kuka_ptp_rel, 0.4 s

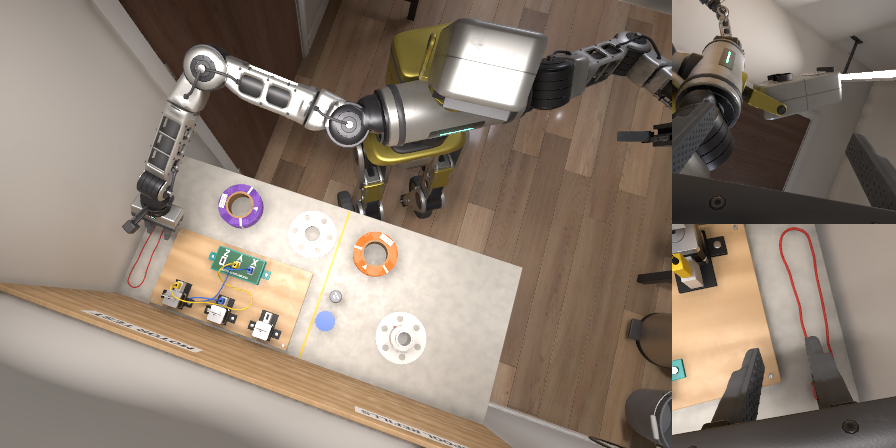R joints 65 127 -102 89 -79 32 -9, 119 -739 114, 27 -37 -89, -54 -83 18, 36. L joints 136 118 -118 105 2 102 -140, 213 363 414, -11 -97 23, 32 19 93, 110. Torso joints 473. Base. Camera 423 -321 1187, -20 4 -98, 21 98 -1

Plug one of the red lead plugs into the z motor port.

R: PTP_REL {A1 2.06, A2 -10.43, A3 -3.94, A4 -20.29, A5 12.05, A6 23.59, A7 -26.19}
